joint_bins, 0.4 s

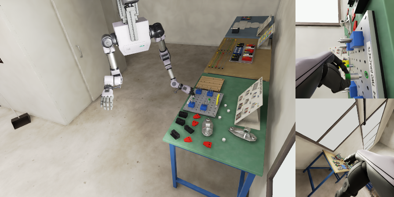R joints 0 0 120 -14 -52 5, 535 -313 405, 51 -19 -84, 85 -7 53, 96, tips 15 -12 123, 26 105 124, 5 106 125, -16 106 122, -40 102 103. L joints -28 14 63 -99 -45 89, 215 492 69, -1 82 -58, -98 -13 -17, 5, tips 15 -32 124, 22 -60 125, 5 -45 63, -12 -43 56, -28 -40 51. Torso joints 767. Base. Camera 1539 -190 1152, -79 12 -60, 25 96 -13

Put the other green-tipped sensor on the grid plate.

128 128 128 128 128 128 255 128 128 128 128 128 128 128 128 128 128 128 128 128 128 128 137 126 108 111 125 149 0 128 128 128 128 128 128 128 128 128 128 128 128 128 128 128 128 128 128 128
